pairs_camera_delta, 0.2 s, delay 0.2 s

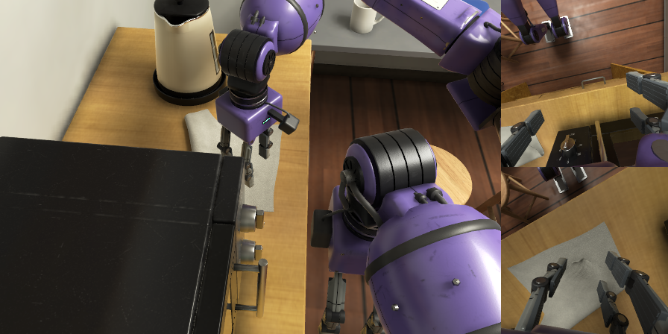R 1 -15 900, 3 63 78, -71 56 -43, 60. L 131 160 636, -1 64 77, -10 76 -64, 128. Camera 756, 1 -64 -77

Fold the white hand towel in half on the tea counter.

R: position x=-7 y=-6 z=+8 rotation rx=+0.9 ry=+18.8 rz=+20.1 | L: position x=+0 y=+0 z=+0
